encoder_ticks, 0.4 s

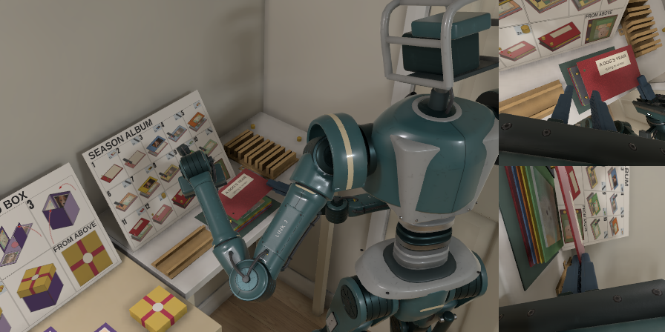R joints 25 -5 -88 79 -70 -43 0, 364 253 71, 74 68 -1, -7 10 99, 2. L joints -38 38 57 127 -103 88 -3, 285 454 154, 49 -21 -84, -1 -97 24, 28. Torso joints 474. Base. Camera -867 652 1155, 76 -20 -62, -26 -96 0
2333,1994,1041,2941,1254,1556,2053,2,1614,2483,2698,3494,878,3044,2009,28,474,0,0,2048

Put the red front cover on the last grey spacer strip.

2332,1994,1042,2939,1255,1557,2057,0,1589,2448,2666,3532,709,3023,2159,28,474,0,0,2048
